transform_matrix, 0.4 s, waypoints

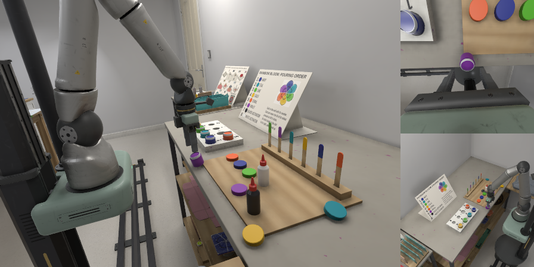R 361 40 83, 1 -3 -100, 7 -100 3, 60. Base. Camera 208 -686 383, 24 91 -33, 95 -29 -11
matrix: 0.998 0.066 0.008 0.361 0.066 -0.997 -0.028 0.040 0.006 0.029 -1.000 0.083; gripper: 0.060
base: 0.000 0.000 0.000

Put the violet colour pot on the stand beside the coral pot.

matrix: 0.998 0.064 0.024 0.370 0.065 -0.998 -0.016 0.038 0.022 0.018 -1.000 0.038
